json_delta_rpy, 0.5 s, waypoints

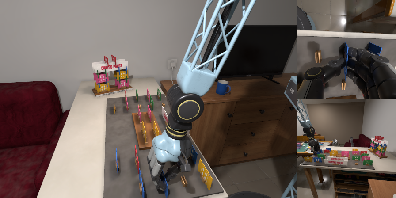R 553 310 63, 11 7 -99, 83 54 13, 0, tips 0 -13 176, 30 10 178, 0 9 179, -30 9 179. Base. Camera 471 686 552, 31 -82 -47, -93 -36 2

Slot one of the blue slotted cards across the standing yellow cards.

{"arm": {"position": {"x": 11.0, "y": -18.0, "z": 56.5}, "rotation": {"roll": 0.0, "pitch": -0.1, "yaw": 10.0}, "thumb": {"thumb_x": 0.0, "thumb_y": 11.6, "thumb_z": -6.0}, "index": {"index_x": 0.0, "index_y": -4.3, "index_z": -3.0}, "middle": {"middle_x": 0.0, "middle_y": -7.5, "middle_z": -3.6}, "ring": {"ring_x": 0.0, "ring_y": -5.0, "ring_z": -3.1}}}
